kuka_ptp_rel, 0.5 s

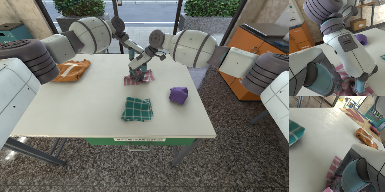R joints 114 27 -85 80 109 -64 -53, 795 39 821, 3 0 -100, -14 99 0, 0, tips 20 43 154, 29 61 154, 5 61 155. L joints 119 21 -87 51 126 -83 -57, 860 47 861, -32 -1 -95, -1 100 0, 0, tips 21 -49 154, 30 -64 155, 6 -62 153. Torso joints 323. Base. Head 0 48. Camera 245 0 1271, 67 0 -74, 0 -100 0

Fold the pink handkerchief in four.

R: PTP_REL {A1 0.85, A2 0.10, A3 -0.76, A4 0.20, A5 0.74, A6 0.28, A7 0.08}
R: GRIP(0.4)
R: SET_thumb({thumb_x 0.9, thumb_y 5.6, thumb_z -3.1})
R: SET_index({index_x 0.0, index_y -3.6, index_z -2.2})
R: SET_middle({middle_x 0.1, middle_y -2.0, middle_z -1.1})
L: PTP_REL {A1 0.05, A2 0.19, A3 0.01, A4 0.39, A5 -0.01, A6 0.11, A7 0.17}
